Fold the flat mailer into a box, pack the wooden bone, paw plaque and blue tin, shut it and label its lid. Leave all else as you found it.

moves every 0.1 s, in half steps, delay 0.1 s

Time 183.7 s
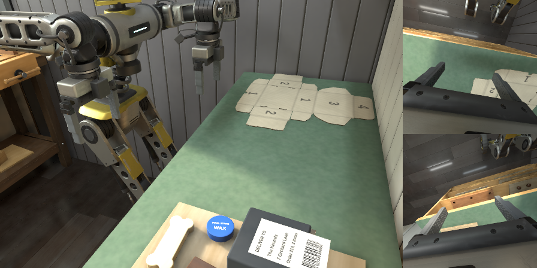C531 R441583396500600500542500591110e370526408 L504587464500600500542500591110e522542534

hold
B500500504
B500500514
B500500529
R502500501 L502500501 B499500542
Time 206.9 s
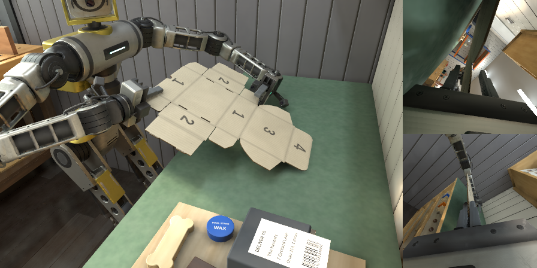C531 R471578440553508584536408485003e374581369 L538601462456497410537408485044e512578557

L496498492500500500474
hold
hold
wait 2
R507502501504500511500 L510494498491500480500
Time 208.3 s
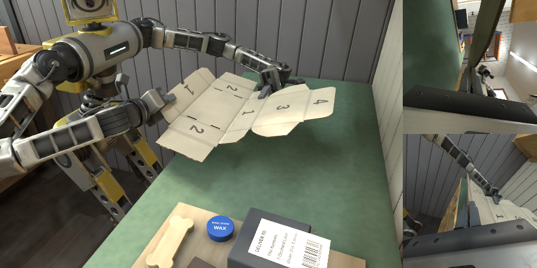C531 R480585439549515586571436471003e386586367 L544597459454504411464408515002e513579550

R534550499517502539500 L501520506473502435500e496508505
R535552498517502537500 L499522507472502436500e494516508
R535552498515502535500 L497526507471502438500e493518512
R534552496517502537500 L495528509472502439500
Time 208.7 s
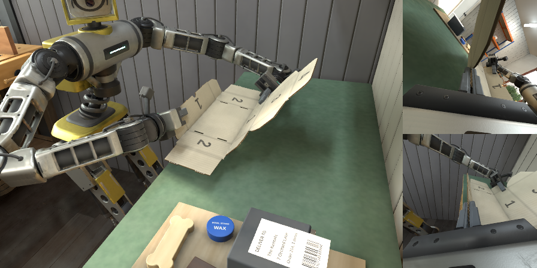C531 R487596439545518588585462464003e394591369 L546601460456508410426440531002e512581551

R532552498517502537500 L492528509474502440500
R531544499515502533500 L492526509476502444500
R527534499511502527500 L492520509478502454500
R517518498507502516500 L495510503487502472500
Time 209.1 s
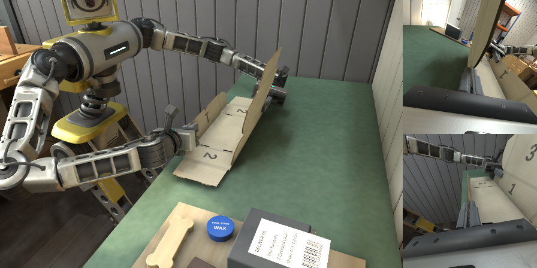C531 R494607438541520589591490461003e402596371 L545607462459509409409485539002e511585554

hold
L498500499498500499500
hold
R500502500500500500527
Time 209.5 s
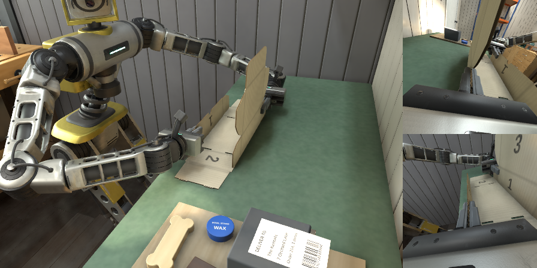C531 R496609438540520590592498460003e404597372 L544608463460509409408499540002e510586555

hold
R502500501
hold
R506496499496500502500
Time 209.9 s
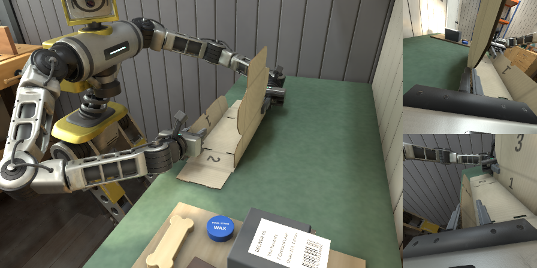C531 R496609438539520590592499460030e404597372 L544608463461509409408498539002e510587555

R523484493478500511500
R544472487460500521500
R552482490450500524500
R551502495447502521500
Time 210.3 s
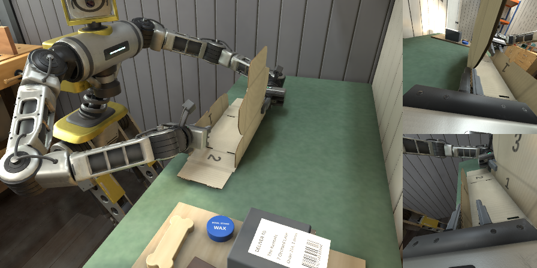C531 R501606436536537585592500461030e412590370 L545608463461509408408498539002e510587555

R547514496454502519500
R541520497463502514500
R532522498479502506500
R522522498
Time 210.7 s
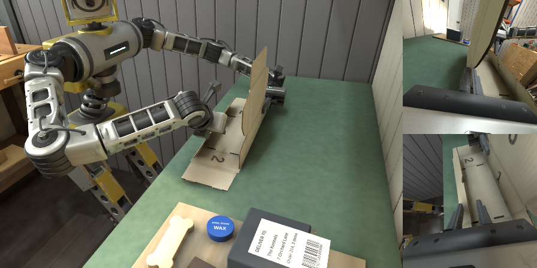C531 R510609436528569567592501461030e428580372 L545609463462509408407499538002e510586556

R514516498498502499500
R502506501
R475486508
R445464515500500497508
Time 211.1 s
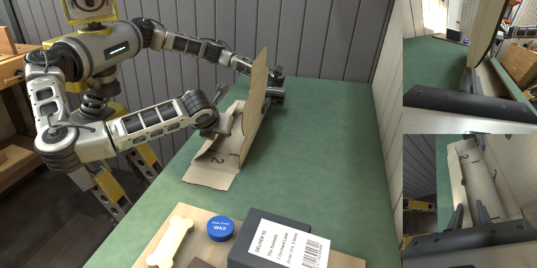C531 R513611435528571565592501460030e431580373 L545609463462509408407499538002e510587556

R425446507504500495500e437474467
R413442494509500495523
R396460483516500493500
R384488478523500490523
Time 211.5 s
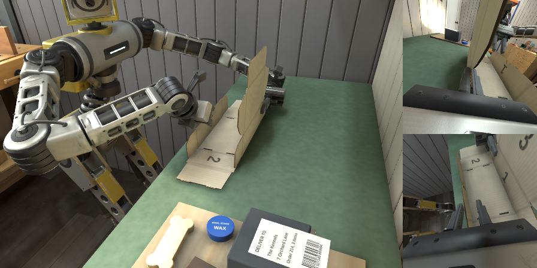C531 R498601436530568567592499460035e418575367 L544608463460509409408498540002e510586555

R391522476523498490500
R409550478523498490500
R446576485516498493500
R487586487508500496500
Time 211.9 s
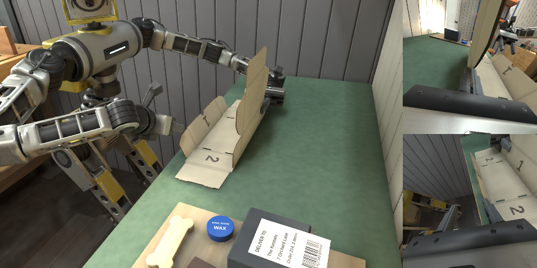C531 R475604431534554577591500460058e388573364 L544608463460509409408498540002e510586555

R543556478
R582518471
R588502486e582530504
R576500510 L497500500
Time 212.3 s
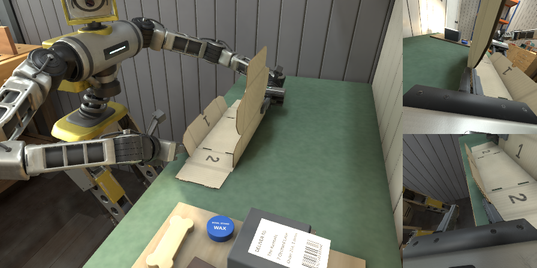C531 R482616427535550579591500460058e393580365 L544608463461509409408498539002e510586555

R555500534
R536500547500500500478
R531500548
R529500544500500500481
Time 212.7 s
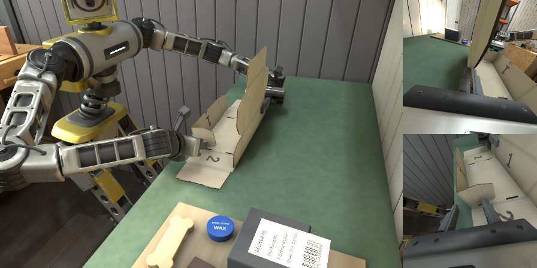C531 R495616433535550579592500460037e407585367 L544608463460509409408498540002e510586555

R518498532
R503498518500502500489
R498500509
R499500504501500498533
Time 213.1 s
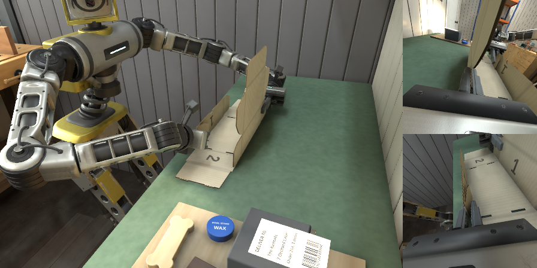C531 R498616439535550579592500460007e412586368 L545608463460509409408499540002e510586555

hold
hold
hold
hold
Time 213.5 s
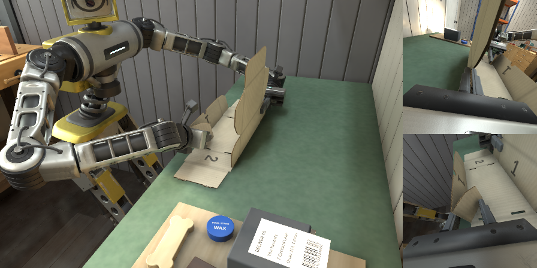C531 R498616440535550579592500460040e412586368 L544608463460509409409498540002e510586555

hold
hold
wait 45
R483500458
R465500413500500500503
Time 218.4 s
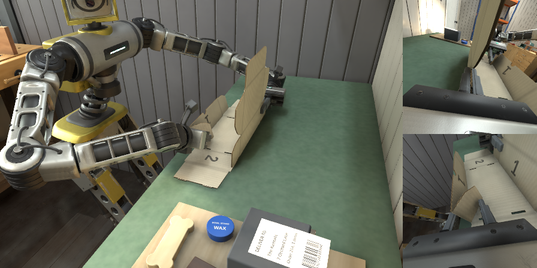C531 R498616440535550579592500460040e412586368 L544608463460509409408498540002e510586555

R464500389
R478500384503504500503
R517496393509512495500
R557492407513518490500
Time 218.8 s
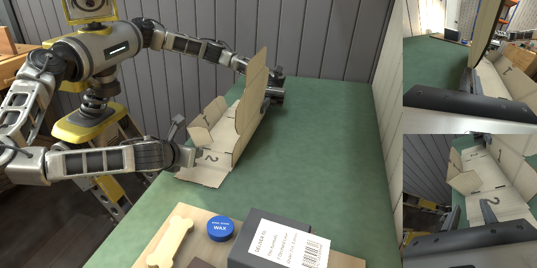C531 R492616417536549579591500458045e400583366 L544608463460509409408498540002e510586555

R592488428516522490500e551518510
R610486443516524490500
R619486452514524488500
R615488462514524488500
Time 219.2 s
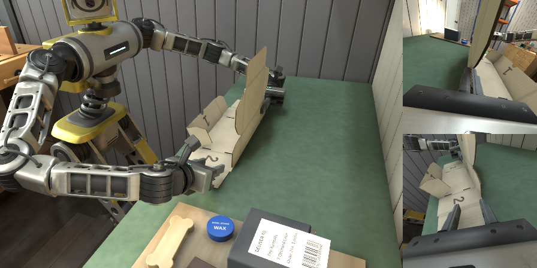C531 R509614400552536577583499445045e410587368 L544608463460509409408498540002e510587555

R597490504516522490500
R566494546512518492500
R507498555507506495500
R458498549503492497500
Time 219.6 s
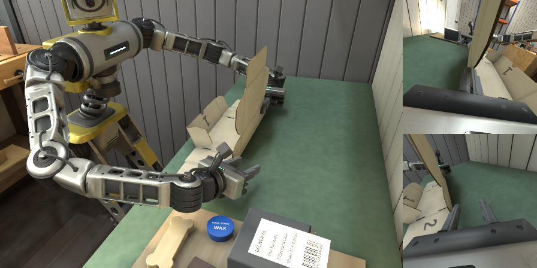C531 R529612400566524572574500433045e423592374 L544608463460509409408498540002e510587555

R450500555500478500500
R468500569500468500500
R495500576500460500500
R515502571500462500491
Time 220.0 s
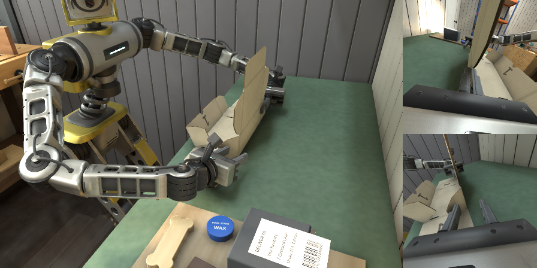C531 R521612412555522580583500444045e419594374 L544608463459509409409498541002e510587555

R524502563500476500500
R524500550499492502483
R519498531
R514500511500500500489
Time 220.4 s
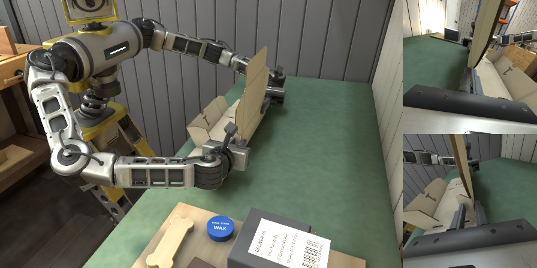C531 R525612425539523589592500460019e432594380 L544608463460509409409498540002e510587555

R509500502
R503500503500500500533
hold
hold
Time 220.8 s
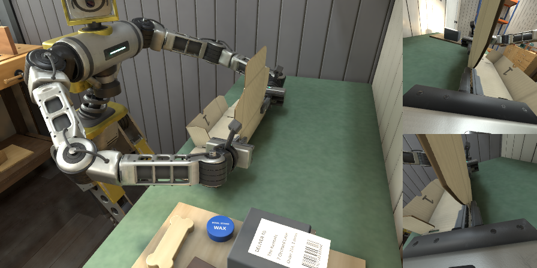C531 R527612427539523589592500460022e434594381 L544608463460509409408498540002e510586555

hold
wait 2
R485496462499506502500e475488480
R468492428499516504500
R464486433495534509500
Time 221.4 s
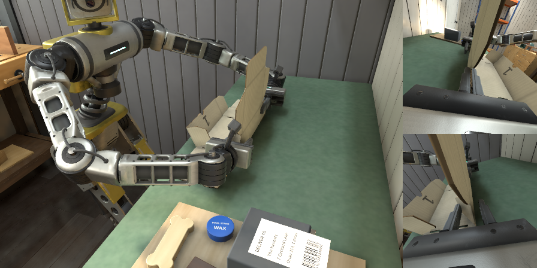C531 R526611424540523589591500459040e432593379 L544608463460509409408498540002e510586555

R466482460493548515500
R468478479495550516500
R474476494496542515500
R479476504496538512500
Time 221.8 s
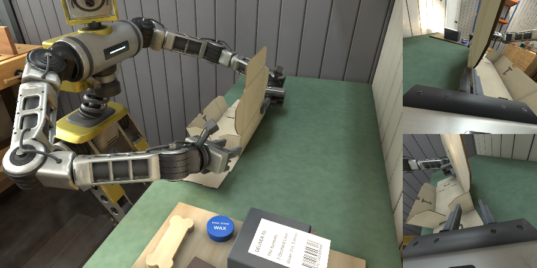C531 R518608413563532571573506432040e412587369 L544608463460509409408498540002e510586555

R479476506496536512500e468426476
R479480506497532510500e477424481
R482484506499526507500
R487490507499520507500
